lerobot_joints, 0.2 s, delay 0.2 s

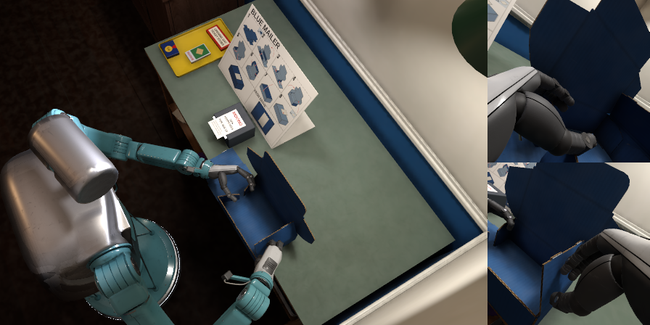R joints 15 56 21 117 84 -72 2, 486 -348 132, 13 36 -92, 92 31 25, 29, tips 15 24 124, 20 68 126, 4 69 126. L joints 33 6 -45 96 30 -17 69, 525 -136 78, 5 -99 -12, -99 -3 -14, 51, tips 22 -14 125, 21 -81 125, 6 -80 125. Torso joints 202. Base. Camera 299 -521 1407, 20 33 -92, 87 -49 1
{"right_j1.pos": 15.0, "right_j2.pos": 55.7, "right_j3.pos": 20.8, "right_j4.pos": 117.3, "right_j5.pos": 83.6, "right_j6.pos": -72.3, "right_j7.pos": 1.9, "right_grip.pos": 31, "right_thumb_x.pos": 14.9, "right_thumb_y.pos": 24.2, "right_thumb_z.pos": 124.2, "right_index_x.pos": 20.4, "right_index_y.pos": 68.0, "right_index_z.pos": 125.6, "right_middle_x.pos": 4.3, "right_middle_y.pos": 69.5, "right_middle_z.pos": 125.5, "left_j1.pos": 33.0, "left_j2.pos": 6.2, "left_j3.pos": -45.1, "left_j4.pos": 96.2, "left_j5.pos": 30.2, "left_j6.pos": -16.6, "left_j7.pos": 68.7, "left_grip.pos": 53, "left_thumb_x.pos": 21.9, "left_thumb_y.pos": -14.3, "left_thumb_z.pos": 124.8, "left_index_x.pos": 20.9, "left_index_y.pos": -80.6, "left_index_z.pos": 125.3, "left_middle_x.pos": 6.1, "left_middle_y.pos": -80.4, "left_middle_z.pos": 124.8, "t1.pos": 202.4, "forward.pos": 0.0, "left.pos": 0.0, "turn_left.pos": 0.0}

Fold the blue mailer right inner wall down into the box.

{"right_j1.pos": 26.2, "right_j2.pos": 57.6, "right_j3.pos": 8.0, "right_j4.pos": 108.8, "right_j5.pos": 91.5, "right_j6.pos": -75.7, "right_j7.pos": -16.8, "right_grip.pos": 31, "right_thumb_x.pos": 15.0, "right_thumb_y.pos": 24.1, "right_thumb_z.pos": 124.2, "right_index_x.pos": 21.0, "right_index_y.pos": 69.4, "right_index_z.pos": 125.5, "right_middle_x.pos": 4.3, "right_middle_y.pos": 69.3, "right_middle_z.pos": 124.8, "left_j1.pos": 33.0, "left_j2.pos": 6.7, "left_j3.pos": -45.7, "left_j4.pos": 95.1, "left_j5.pos": 30.8, "left_j6.pos": -15.6, "left_j7.pos": 68.6, "left_grip.pos": 58, "left_thumb_x.pos": 15.2, "left_thumb_y.pos": -10.2, "left_thumb_z.pos": 124.4, "left_index_x.pos": 20.9, "left_index_y.pos": -80.8, "left_index_z.pos": 125.3, "left_middle_x.pos": 4.1, "left_middle_y.pos": -81.0, "left_middle_z.pos": 124.8, "t1.pos": 201.8, "forward.pos": 0.1, "left.pos": 0.1, "turn_left.pos": 0.0}
